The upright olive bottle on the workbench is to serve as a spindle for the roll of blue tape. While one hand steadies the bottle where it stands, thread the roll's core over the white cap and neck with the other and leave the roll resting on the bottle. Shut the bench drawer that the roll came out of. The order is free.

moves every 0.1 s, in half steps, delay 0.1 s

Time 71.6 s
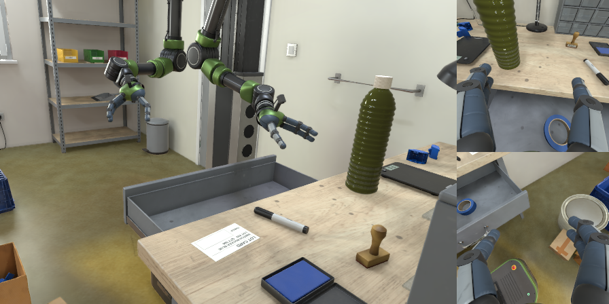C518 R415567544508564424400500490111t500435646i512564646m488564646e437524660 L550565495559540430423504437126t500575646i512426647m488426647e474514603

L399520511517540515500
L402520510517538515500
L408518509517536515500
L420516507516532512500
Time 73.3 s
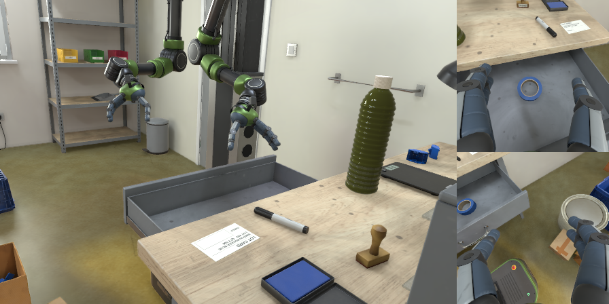C518 R415568544508564424401500490111t500435646i512564646m488564646e437524660 L522572497525558423405500469126t500575646i512426647m488426647e475511609

R502540501e498542499 L502540501e500542500
R502554501e498550499 L502554501e501552498
R502564501e499554497 L502564501e501556498
R502562501e499554497 L502562501e501556498
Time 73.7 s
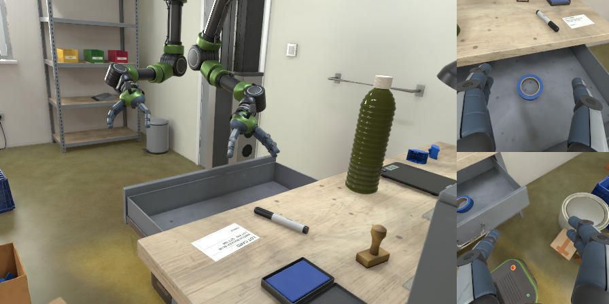C518 R415576544508564424401500490111t500435646i512564646m488564646e437532659 L522580497525558423405500469126t500575646i512426647m488426647e475519609

R502558501e499554497 L502558501e500554500
R502554501e498554499 L501554503e500554500
R502554501e498554499 L501554503e500554500
R502552501e498554499 L499552502e499554502
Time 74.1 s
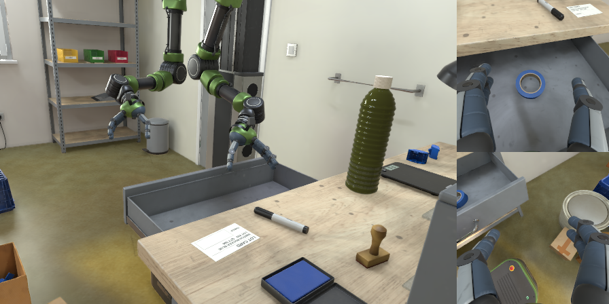C518 R415585544508564424401500490111t500435646i512564646m488564646e437541659 L522589497525558423405500469126t500575646i512426647m488426647e475528609

R502550501e498554499 L500552500e502554501
R502550501e500554500 L502550501e500554500
R502552501e498554499 L502552501e500554500
R502552501e498554499 L502552501e500554500
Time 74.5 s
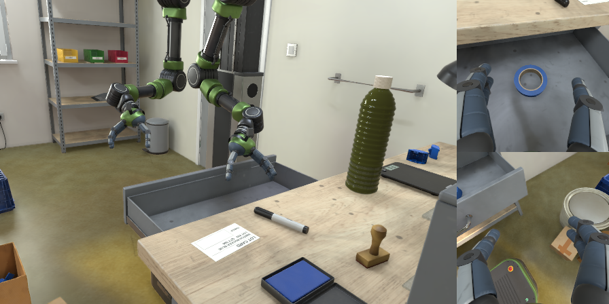C518 R415594544508564424401500490111t500435646i512564646m488564646e437549659 L522598497525558423405500469126t500575646i512426647m488426647e475537609

R501552503e498554499 L502554501e500554500
R501552503e498554499 L502554501e500554500
R501548503e500554500 L502548501e499554502
R502536501e500550500 L502536501e498548503
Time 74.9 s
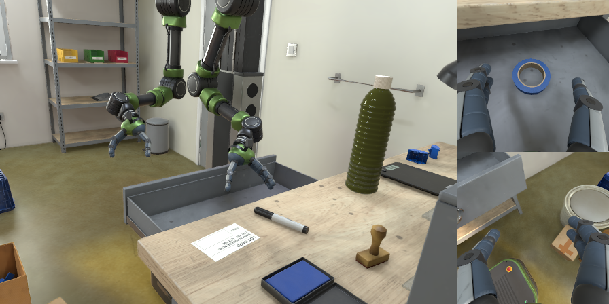C518 R415603544508564424401500490111t500435646i512564646m488564646e437558659 L522607497525558423405500469126t500575646i512426647m488426647e475545609

R500520500e500534500 Le498532503
hold
L502502501
R502502501
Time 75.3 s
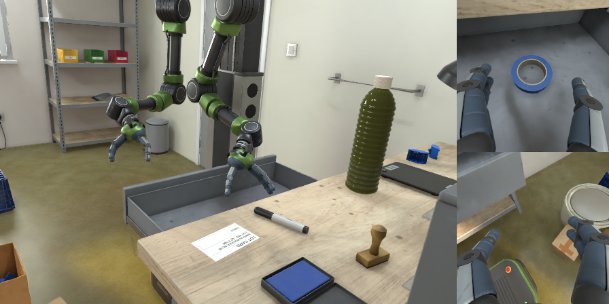C518 R415605544508564424401500490111t500435646i512564646m488564646e437563660 L522609497525558423405500469126t500575646i512426647m488426647e475549609

hold
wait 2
L505512489
L508526475
L515546457502500501500
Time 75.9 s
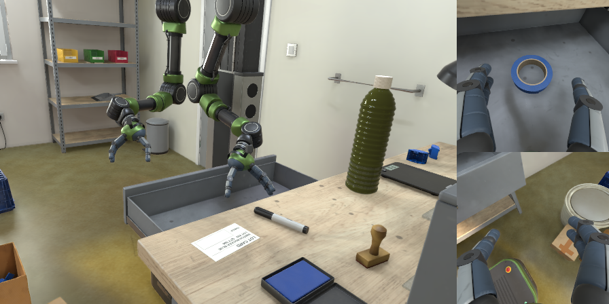C518 R415605544508564424401500490111t500435646i512564646m488564646e437563660 L523611495525558423405500469126t500575646i512426647m488426647e476550608

L519562446
L518570448
L515568457t500496500i500504500m500504500
L511558471t500488500i500512500m500512500
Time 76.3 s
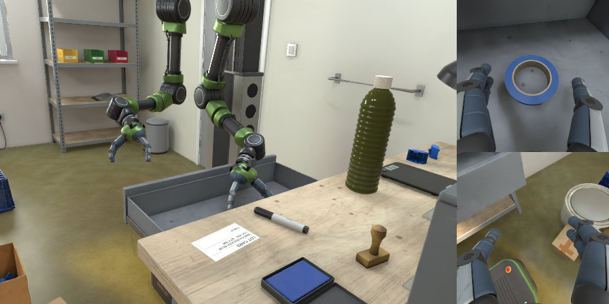C518 R415605544508564424401500490111t500435646i512564646m488564646e437563660 L525621487525559423405500469126t500574646i512427647m488427647e485555602

L507544481
L505526489t500490499i500510499m500510499
Lt500490499i500510499m500510499
Lt500495500i500510500m500506500
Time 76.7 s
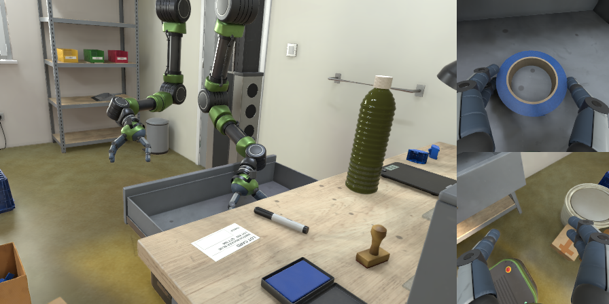C518 R415605544508564424401500490111t500435646i512564646m488564646e437563660 L526627484525559423405500469105t500562645i512440646m488440646e488557598

Li500502501m500502501
Lt500491503i500505502m500506502
Lt500485503i500508502m500509502
Li500510502m500510502
Lt500486501i500513501m500513501
L501496503
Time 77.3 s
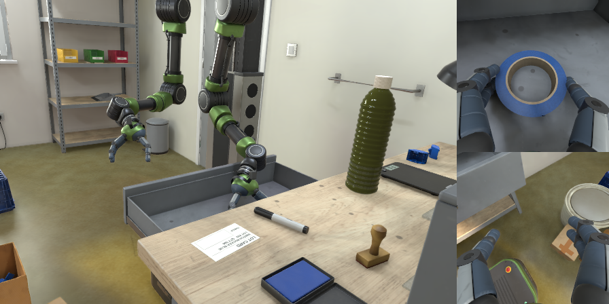C518 R415605544508564424400500490111t500435646i512564646m488564646e437563660 L526627484525559423405500469103t500559646i512440647m488439647e488557598

L502482504m500514501
L503458507
L505428508i500507501m500515502
L504398509i500504501m500516502
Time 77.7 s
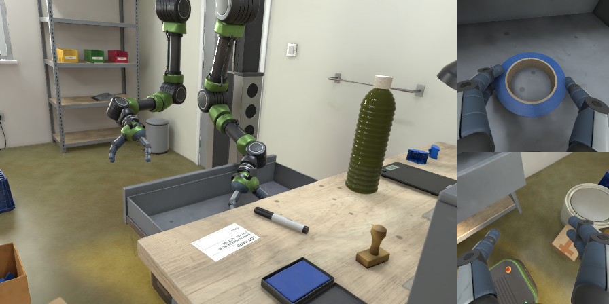C518 R415605544508564424401500490111t500435646i512564646m488564646e437563660 L527621484525559423405500469099t500558646i512446647m488439646e486556600

L505376510500498500500
L508364510500494500500
L514358508500490500500
L518358504498484499500
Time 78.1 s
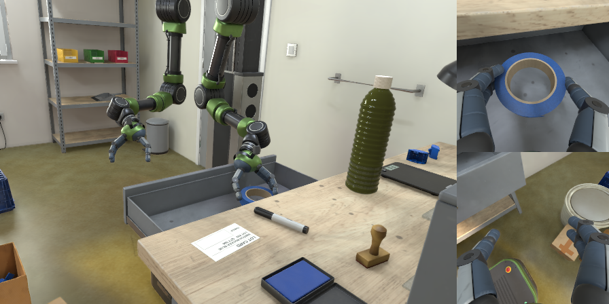C518 R415605544508564424400500490111t500435646i512564646m488564646e437563660 L528601486527559424406500467099t500558646i512446648m488438646e482554605

L523358500498476499500
L529362494498468499500
L533368488497462501500
L537380485499456502500
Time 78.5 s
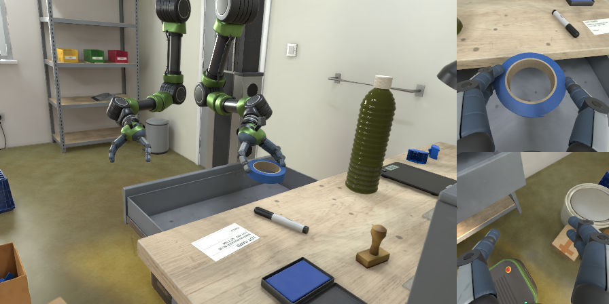C518 R415605544508564424401500490111t500435646i512564646m488564646e437563660 L532578485539559429412501453099t500558646i512446648m488438646e484553607

L539392482499454502500
L539402479498452499500
L539408479498452499500
L539410479498450499500
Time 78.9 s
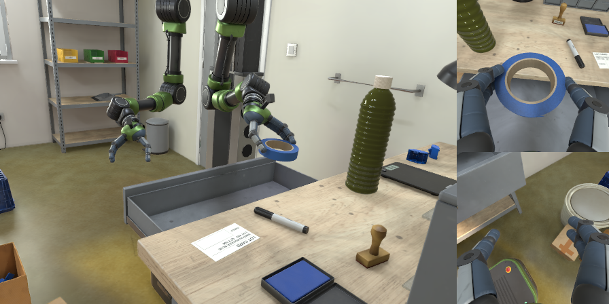C518 R415605544508564424401500490111t500435646i512564646m488564646e437563660 L539562482555559442427501432099t500558646i512446648m488438646e493556603

L541410478497450501500
R510500504500498500500 L541410478497450501500
R527502510500494500500 L541412478497450501500
R554504519498490499500 L540412480498450499500
